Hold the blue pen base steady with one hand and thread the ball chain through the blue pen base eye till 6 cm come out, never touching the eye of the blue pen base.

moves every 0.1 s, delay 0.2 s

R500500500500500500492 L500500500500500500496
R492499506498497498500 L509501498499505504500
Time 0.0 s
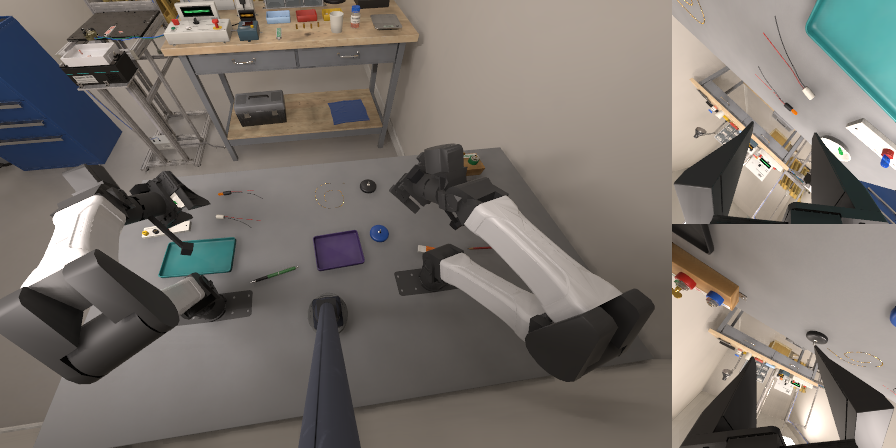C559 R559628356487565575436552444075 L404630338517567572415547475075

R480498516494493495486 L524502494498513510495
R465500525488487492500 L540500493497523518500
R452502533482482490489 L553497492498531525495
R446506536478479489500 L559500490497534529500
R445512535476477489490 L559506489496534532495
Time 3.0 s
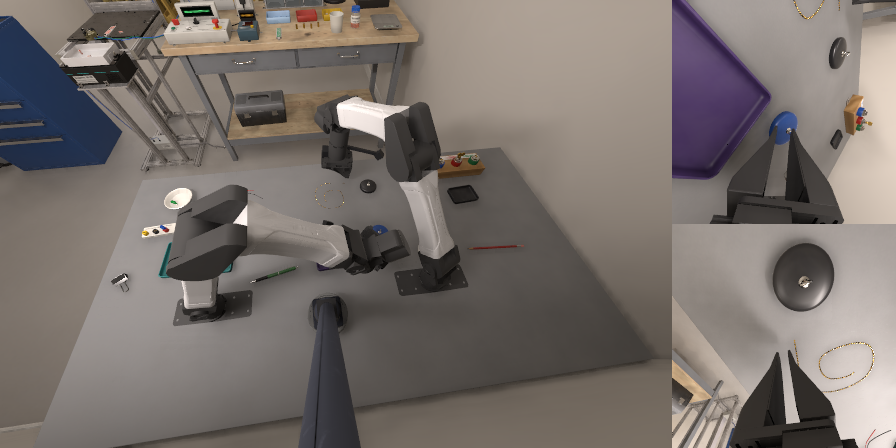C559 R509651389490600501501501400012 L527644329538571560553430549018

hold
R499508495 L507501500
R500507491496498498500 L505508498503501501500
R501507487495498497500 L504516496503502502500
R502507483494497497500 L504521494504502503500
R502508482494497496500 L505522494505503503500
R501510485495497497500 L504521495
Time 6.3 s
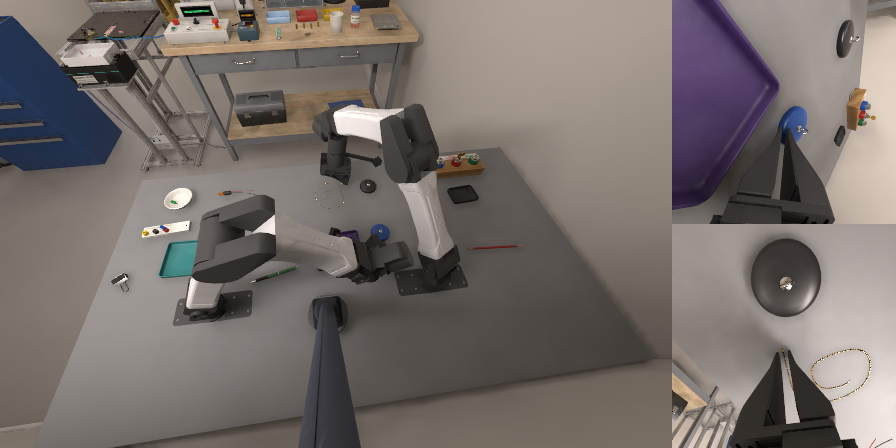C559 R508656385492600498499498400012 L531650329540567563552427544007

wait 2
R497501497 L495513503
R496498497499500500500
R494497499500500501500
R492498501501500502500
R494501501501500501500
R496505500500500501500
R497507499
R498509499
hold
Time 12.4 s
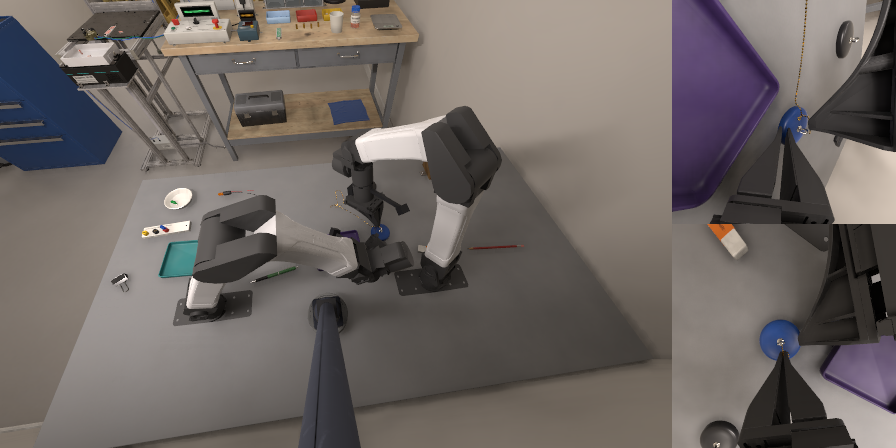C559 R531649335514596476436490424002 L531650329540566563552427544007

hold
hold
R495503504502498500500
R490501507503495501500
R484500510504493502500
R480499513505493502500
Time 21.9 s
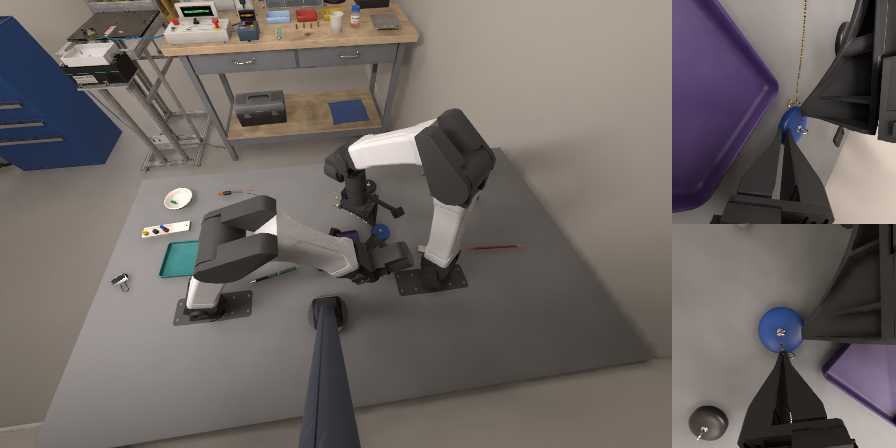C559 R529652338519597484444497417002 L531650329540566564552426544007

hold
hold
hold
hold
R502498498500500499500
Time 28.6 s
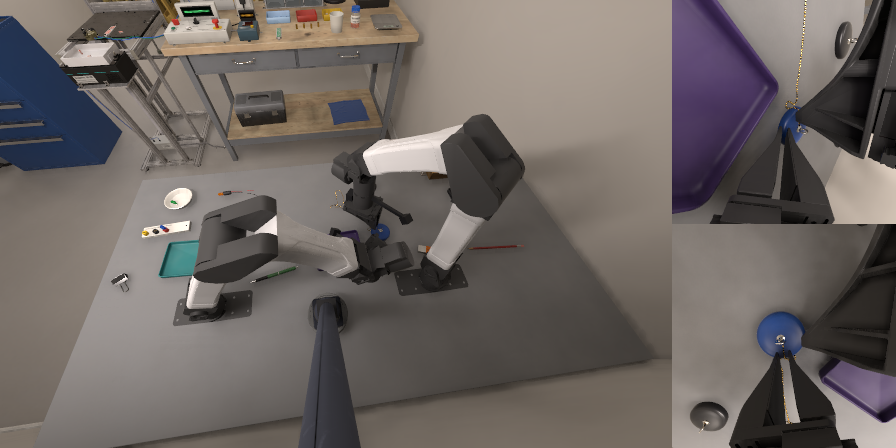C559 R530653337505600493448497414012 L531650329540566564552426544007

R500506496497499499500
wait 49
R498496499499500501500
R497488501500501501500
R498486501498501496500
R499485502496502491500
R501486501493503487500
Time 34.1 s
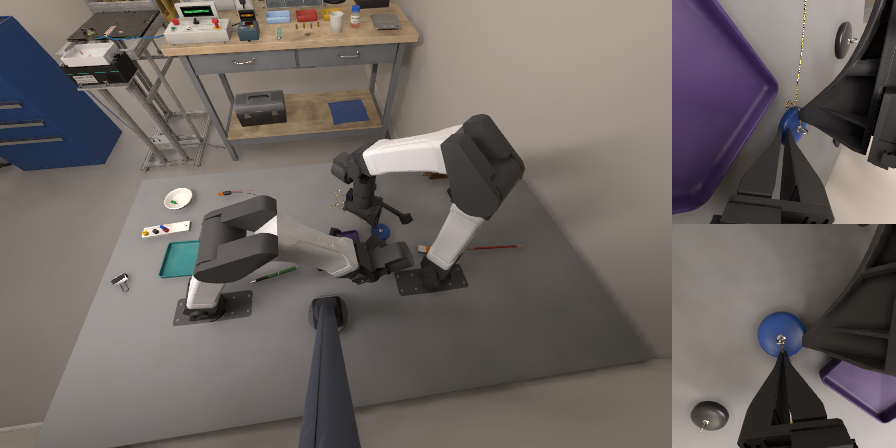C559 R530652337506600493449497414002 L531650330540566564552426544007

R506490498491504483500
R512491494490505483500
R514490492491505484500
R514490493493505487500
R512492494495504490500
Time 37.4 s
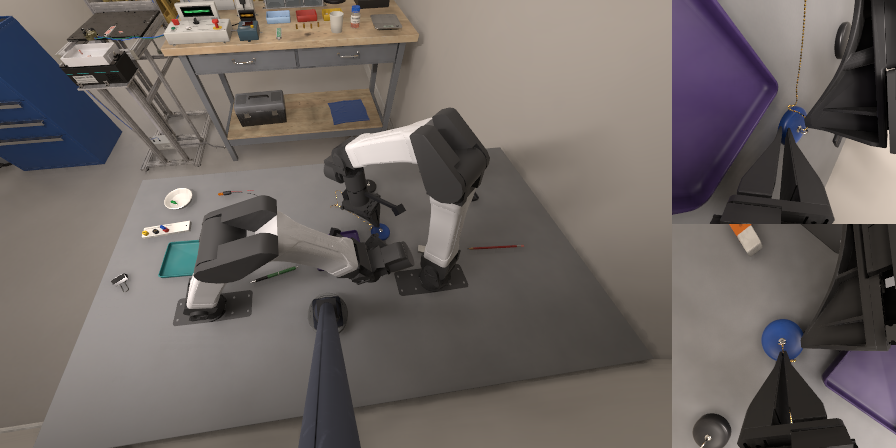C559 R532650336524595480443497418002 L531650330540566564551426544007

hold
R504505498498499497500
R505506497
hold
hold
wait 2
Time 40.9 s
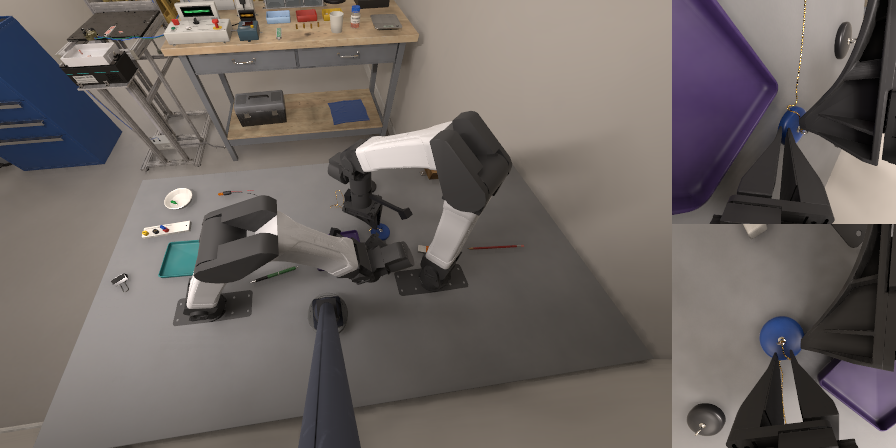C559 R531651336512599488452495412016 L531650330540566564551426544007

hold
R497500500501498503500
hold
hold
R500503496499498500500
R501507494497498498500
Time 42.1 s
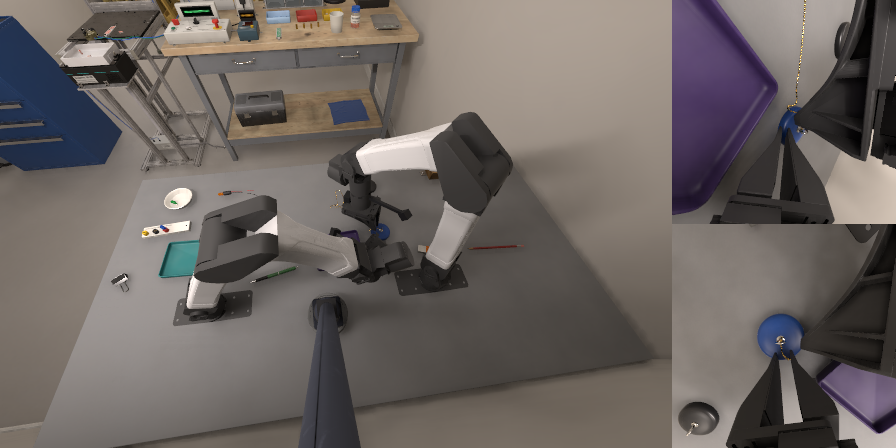C559 R530653336511599488455495411016 L531650330540566564551426544007

hold
hold
R502507495497499498490
hold
hold
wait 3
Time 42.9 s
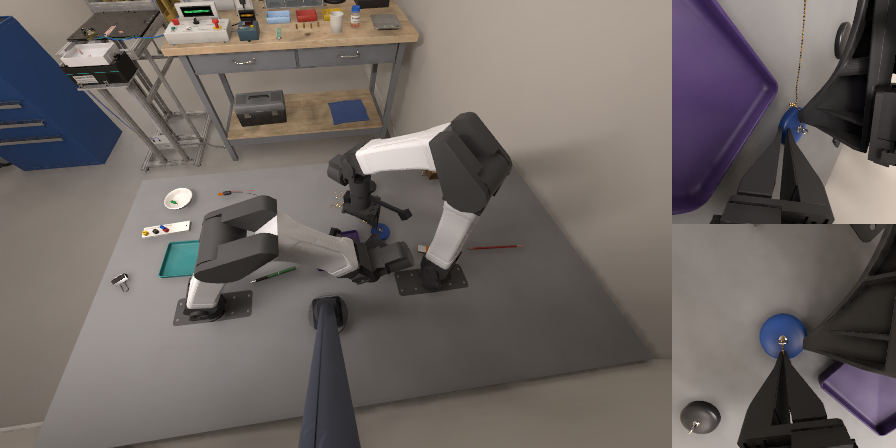C559 R531653336512599489455496411002 L531650330540566564551426544007

hold
R500502495498499500500
R500497496501499502500
R500495496502499503500
R500494496
R501494497502499503500
R501495499502500503500
R502496498
R503496498
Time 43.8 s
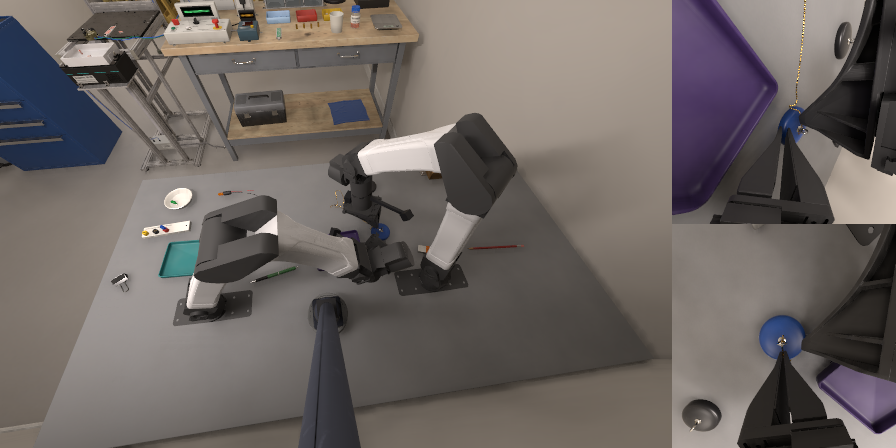C559 R531652336510599491456497410002 L531650330540566564551426544007

R502497498501500502500
hold
hold
hold
R501498499501504501500
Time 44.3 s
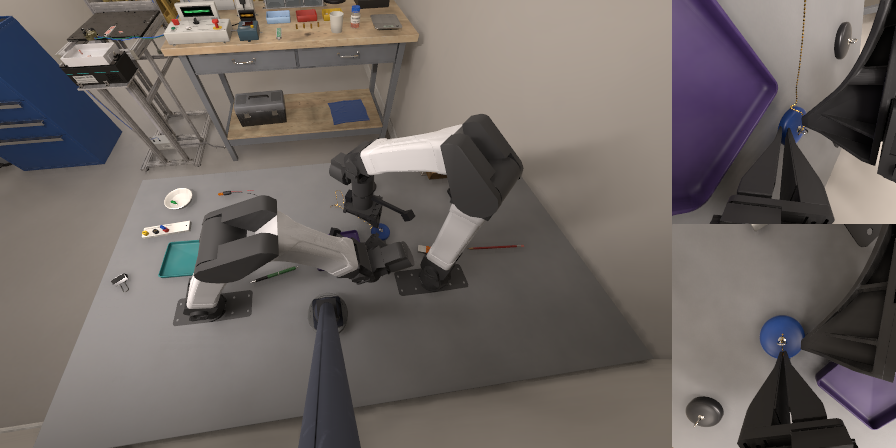C559 R531651336510599492455497411002 L531650330540566564551426544007

R502497499502509501500
R503496499502513501500
R503496498502515502500
R503496498
R502497497501509501500
hold
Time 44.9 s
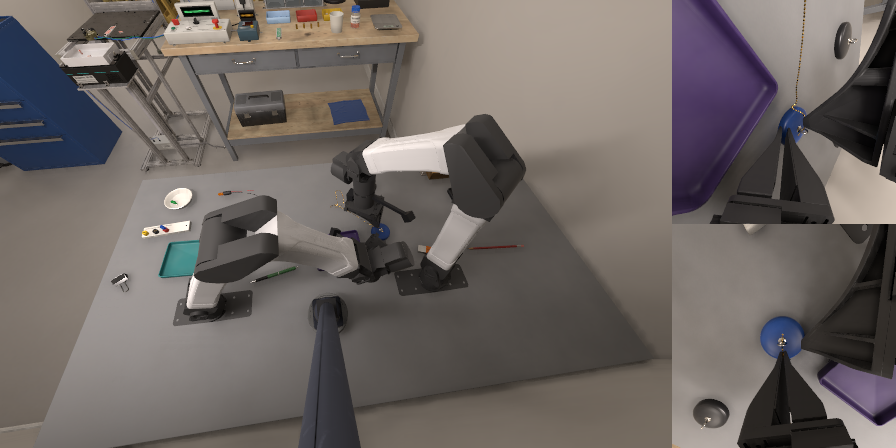C559 R532650336509599493448498415002 L531650330540566564551426544007

hold
R501503497499502499500
R502507497497501498500
R503508496496500497500
R503509496
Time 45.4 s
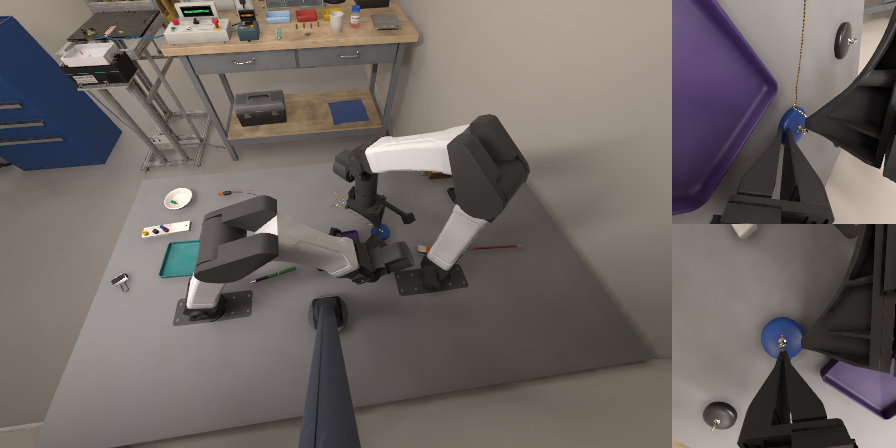C559 R532650336508599493444499417002 L531650330540566564551426544007

R503508496496500497500
R502506497
R502505497
hold
hold
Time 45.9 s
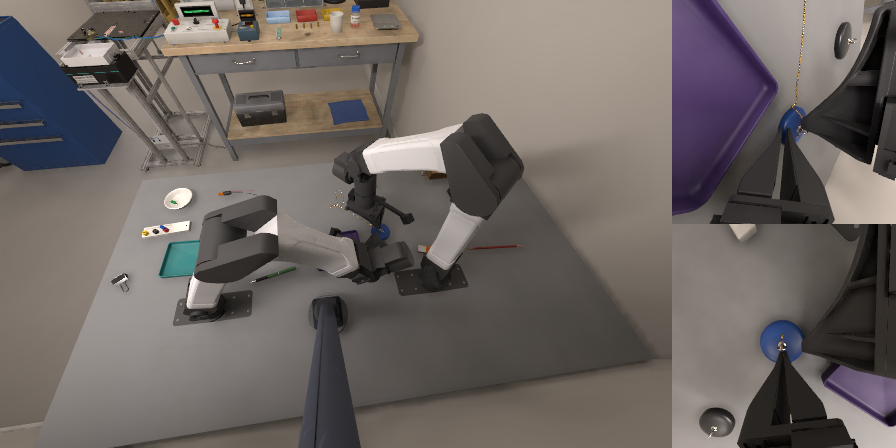C559 R533652335511599491444498417002 L531650330540566564551426544007

R501503498498500499511
hold
hold
R501502498
R501502498499500500500
hold
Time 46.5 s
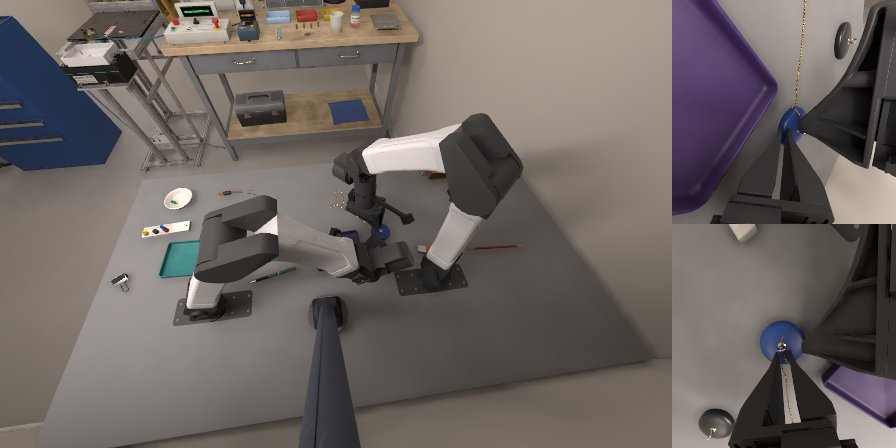C559 R533652335511599490444498417013 L531650330540566564551426544007

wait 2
R496501501
R492501504500499501500
R490501505
R488500507
R488500507501499501500
R488500506
R491500504500499501500
hold
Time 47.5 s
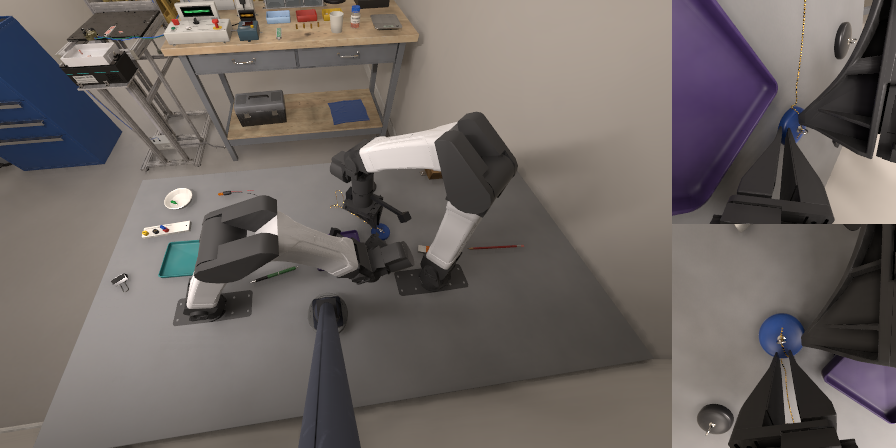C559 R530652337510599491445498416013 L531650330540565564551426544007

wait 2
R499503498498499499500
R502506494497499498500
R503508493496499497500
R503509493496499497500
R503509493496499496500
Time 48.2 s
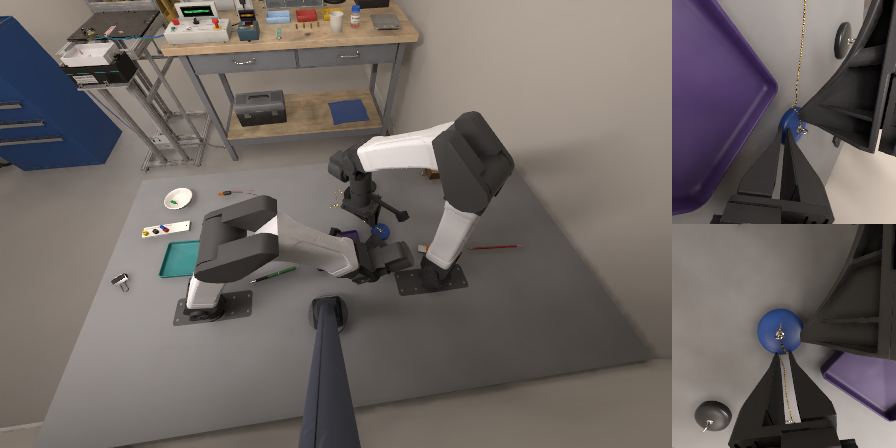C559 R529652337510599491445498416013 L531650330540565564551426544007

R503509493
R503507494496499497500
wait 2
R503507495497500498493
hold
R502507494496500498500
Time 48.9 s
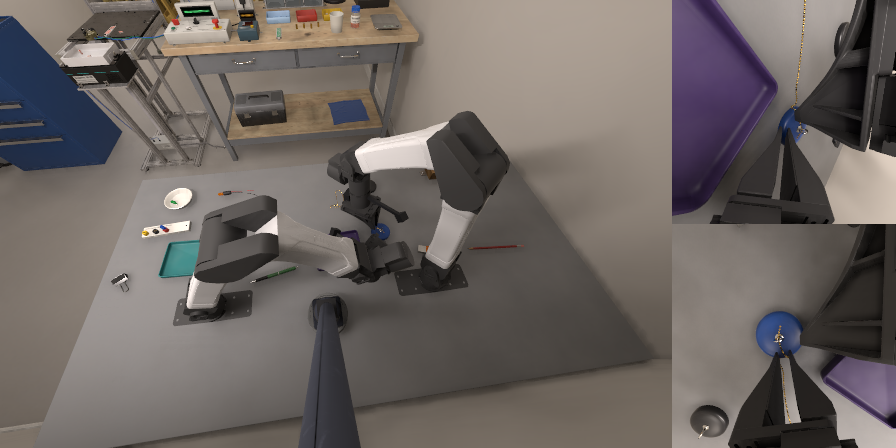C559 R530653337512599490446498416013 L531650330540565564551426544007

R502507494496500498497
hold
R502507494496500498506
hold
hold
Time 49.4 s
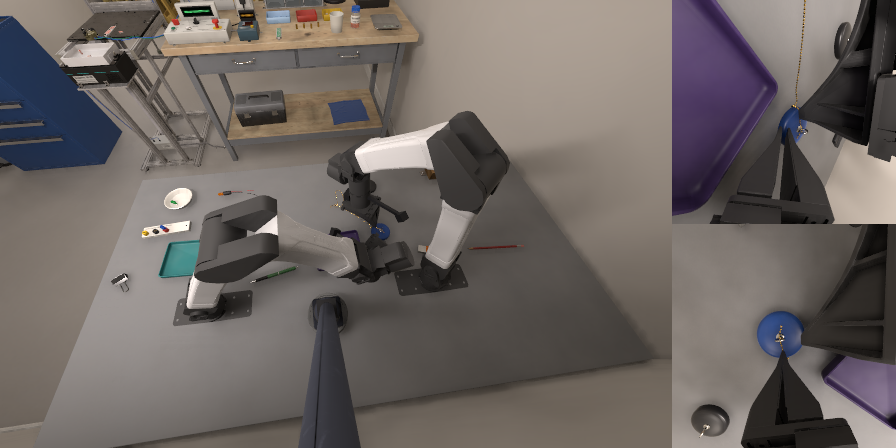C559 R530653337513599490446498416000 L531650330540565564551426544007

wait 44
R502501496499500500500
R502497498501501502500
R502495498502501503500
R502494498
R503494496
R503495496501501502500
R505496495
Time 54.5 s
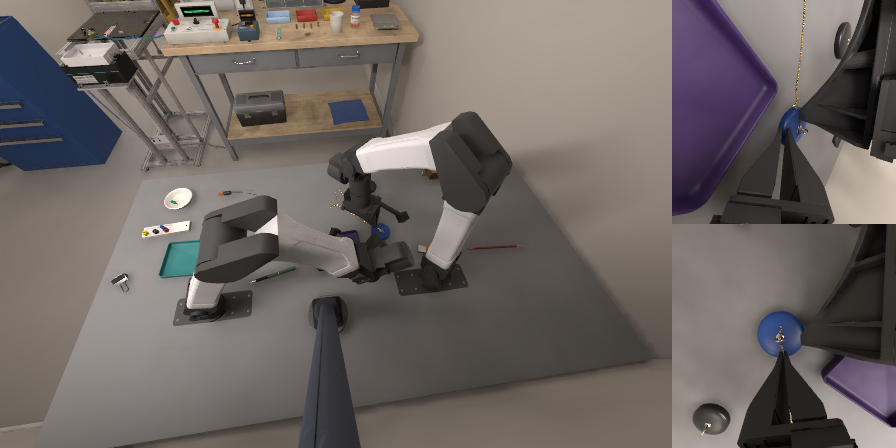C559 R530652337511599491446499416002 L531650330540565564551426544007

R506496495
R505495495501501502500
R505494496
R504495496501501502500
hold
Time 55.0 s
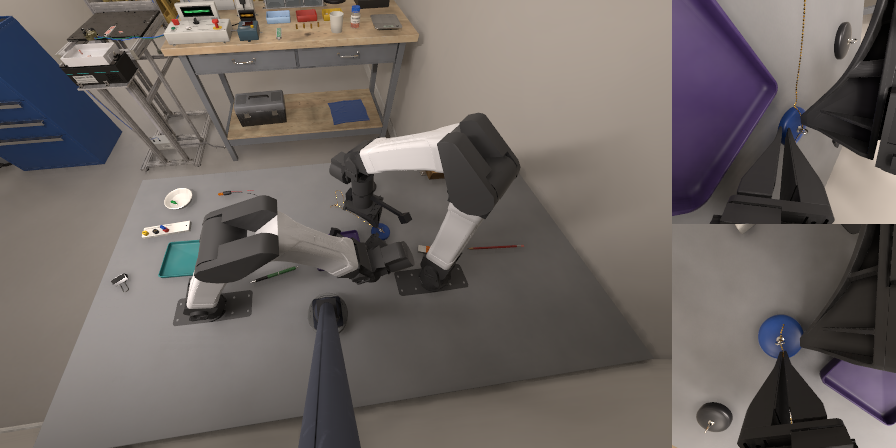C559 R531651336510599492446499416002 L531650330540565564551426544007

hold
hold
R504500497499502500500
R505501497
hold
hold
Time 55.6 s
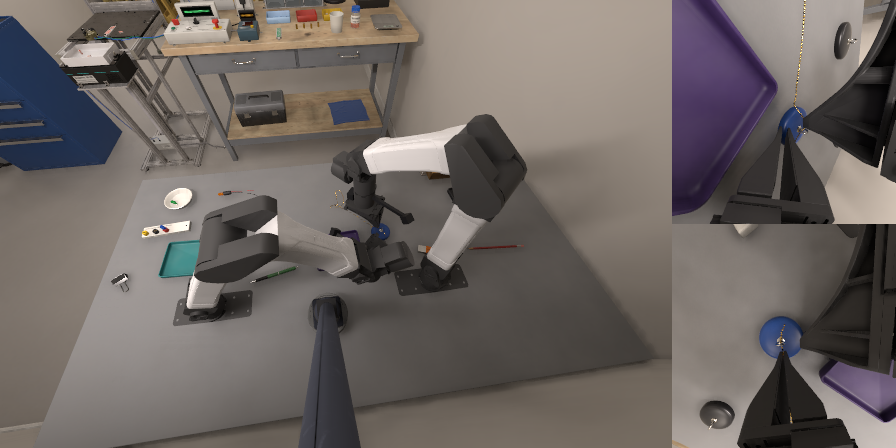C559 R532650336509599493445499416002 L531650330540565564551426544007

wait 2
R502502498498501499500
R502505497497501498500
R503506497
hold
R502505497497501498500
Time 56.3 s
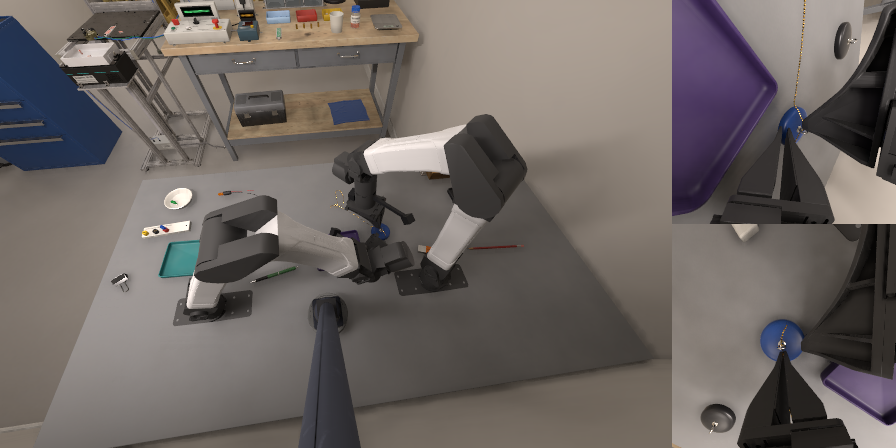C559 R533651335510599492445499417002 L531650330540565564551426544007

hold
hold
hold
hold
R501502498499501499508
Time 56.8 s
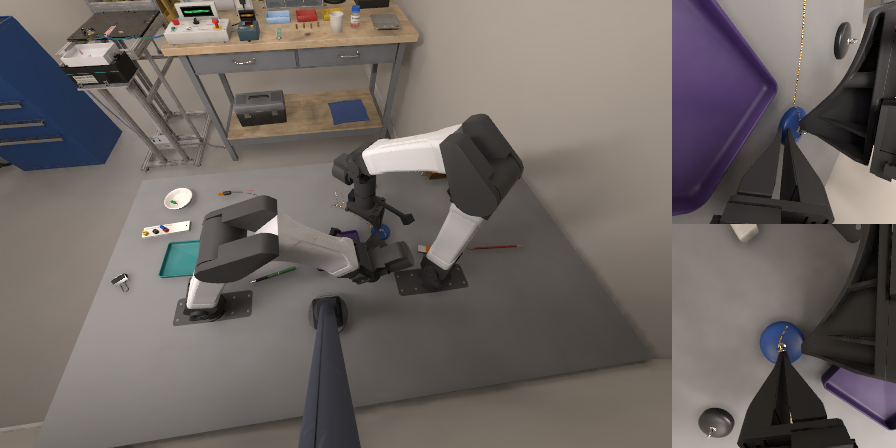C559 R533652335511599491445499417002 L531650330540565564551426544007

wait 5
R496496501501500502500
R492491504503500504500
R495489503504500505500
R498487502505501505500
R500485502506501506500
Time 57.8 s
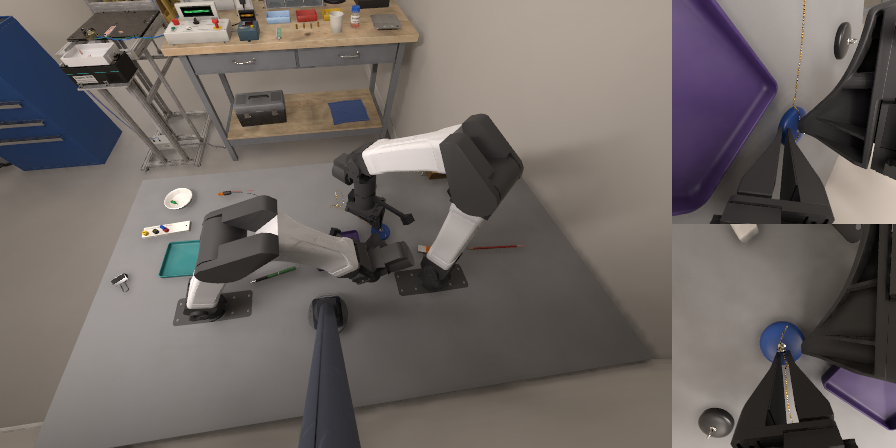C559 R532652335511599492445499416010 L531650330540565564551426544007

R501486501506501506500
R503490499
hold
hold
hold
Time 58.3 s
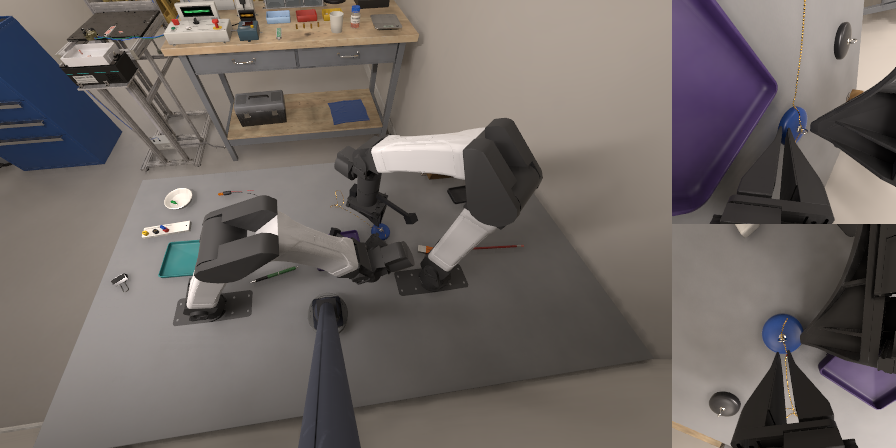C559 R532647336504600498445501417010 L531650330540565564551426544007

R504499497500500504503
R505498496501499508506
R508497494501498512500
R509496493501497515503
R509498492501496516500
R509500490501496515503
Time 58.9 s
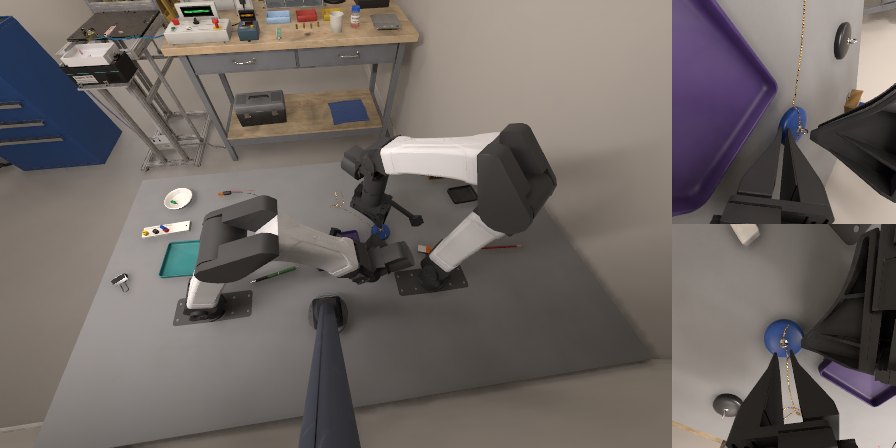C559 R535646335498600499444498417019 L531650330540565564551426544007

R508503489501496515500
R506505490501496514500
R504509492500496511500
R501514494498496507500
R498515497
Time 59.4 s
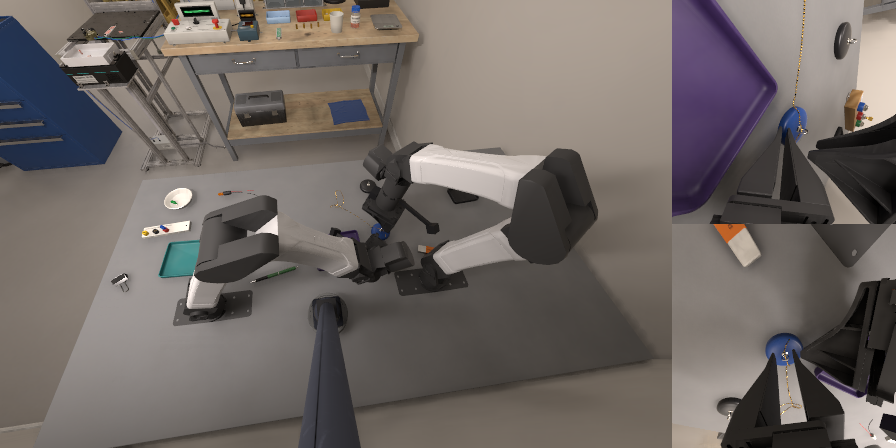C559 R539647331483599500446491417022 L531650330540565564551426544007

R497514499
R497512500
R497509500
R497507500500499501500
hold
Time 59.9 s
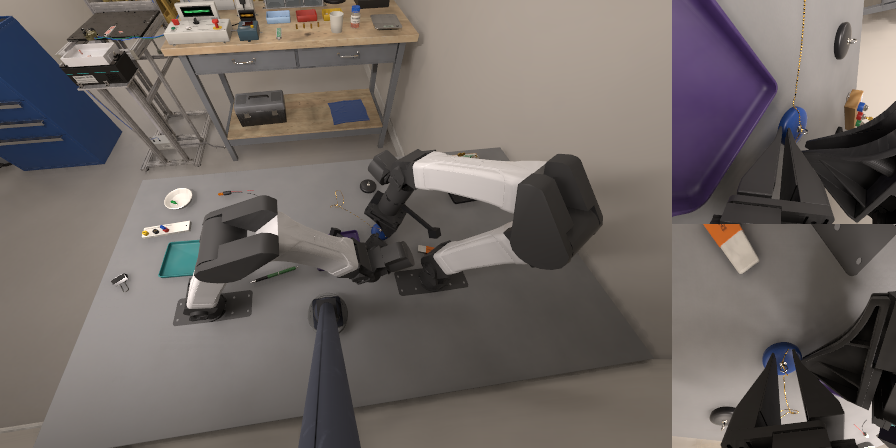C559 R539651330481598498448488415022 L531650330540565564551426544007

hold
hold
R498502501
R497501503
R496501504498500499500
R496501504
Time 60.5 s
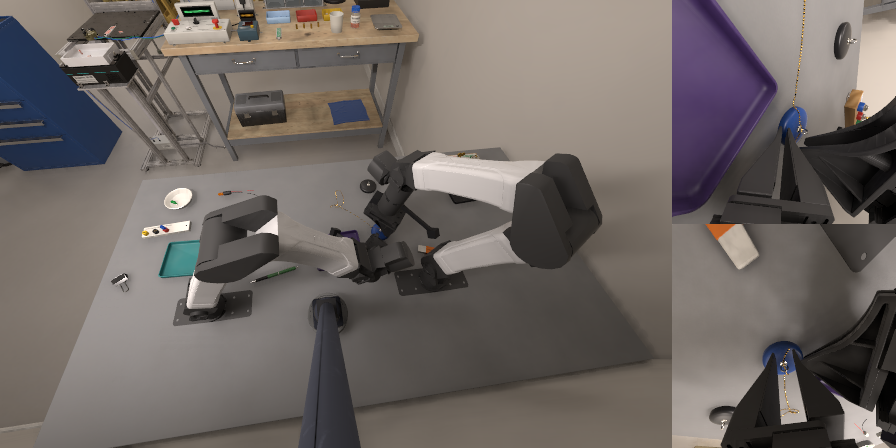C559 R539651330480598499448488415022 L531650330540565564551426544007

R496500504499500500500
hold
hold
R498499502503501500503
R499498502506502499500
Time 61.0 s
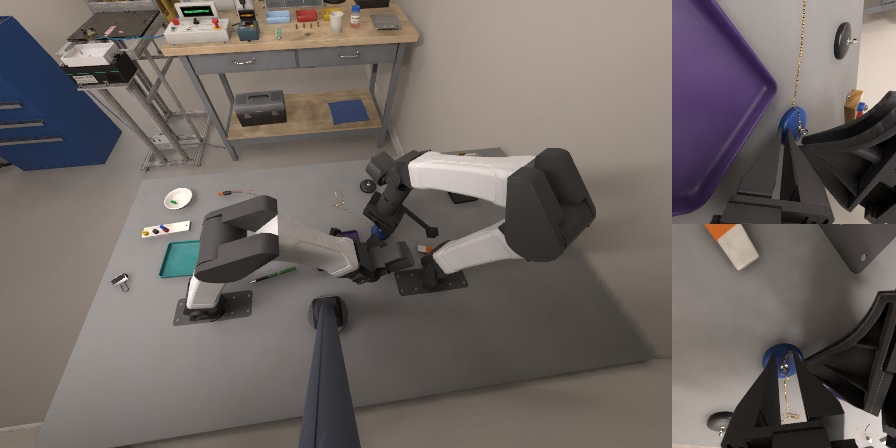C559 R539652330482598496448487415022 L531650330540565564551426544007

R499498502508503498500
R500498502510503497500
hold
hold
hold
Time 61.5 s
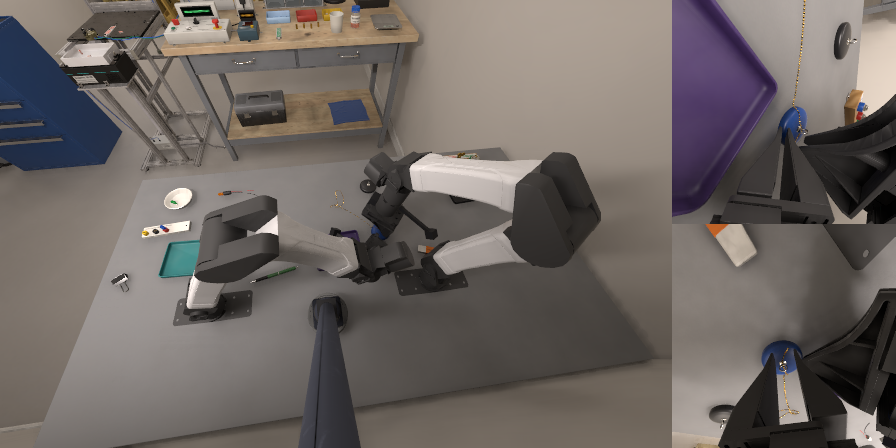C559 R538651330483599503448494415025 L531650330540565564551426544007

hold
hold
hold
R501504499500501498500
R502506498499501496500
R503507498498501495500
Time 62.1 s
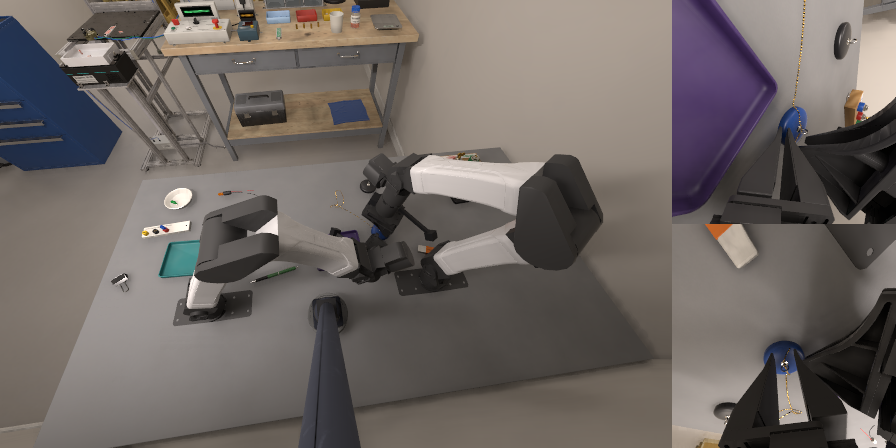C559 R539651331485599505446496416025 L531650330540565564551426544007

R504508497498501494500
R504507498498501494500
R503506498
R503506499498501496500
R503506499498501496500
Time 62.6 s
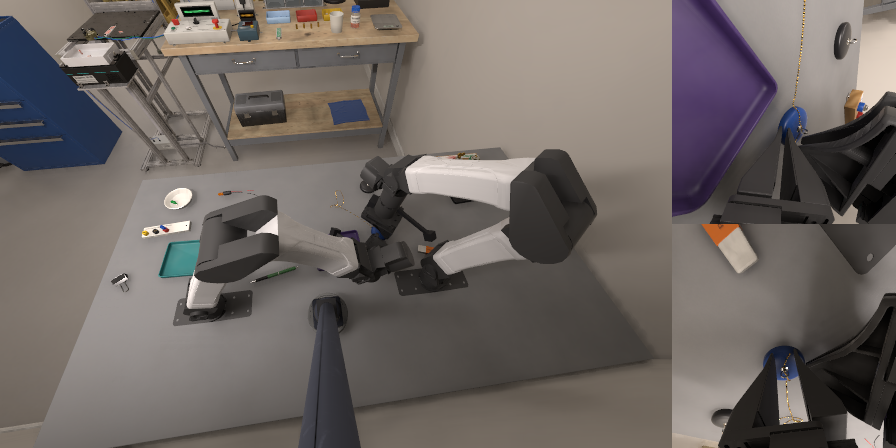C559 R539653330489599502446496416025 L531650330540565565551426544007

hold
hold
R503506499499501497481
hold
hold
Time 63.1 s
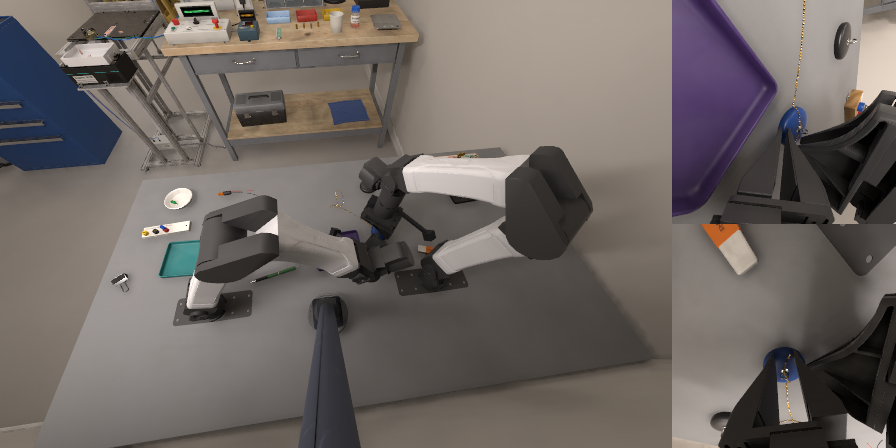C559 R539653330491600501446496416025 L531650330540565564551426544007

hold
R501506495497500499497
hold
R501506495497500499506
hold
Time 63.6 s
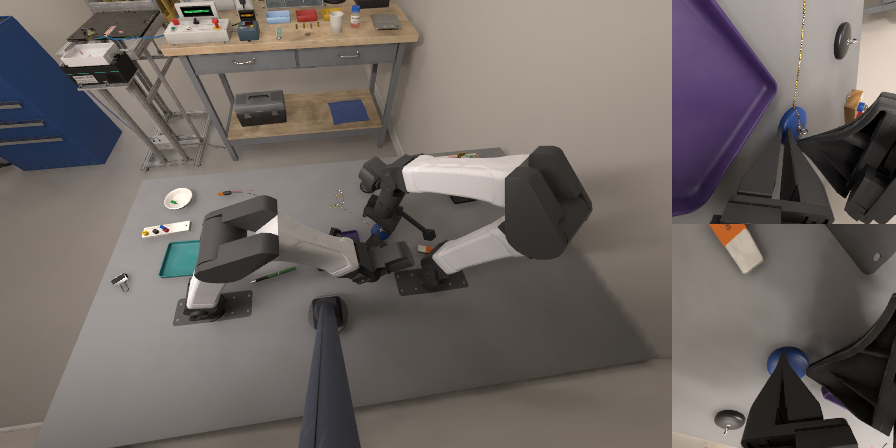C559 R540653331492600503446498416000 L531650330540565565551426544007

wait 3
R505500496498500500500
R508496497498499500500
R510494498496498498500
R511493498494497497500
R513494498493496495500
R513495499491495493500
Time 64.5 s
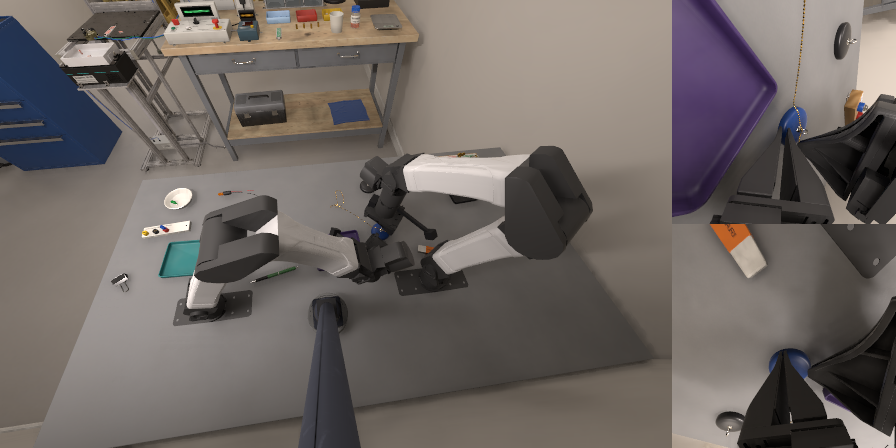C559 R542653331494600501446498416002 L531650330540565565551426544007

R514497498490495492500
R516498496489494491500
R516499496490494491500
R516501496491493491500
R515506496493494492500
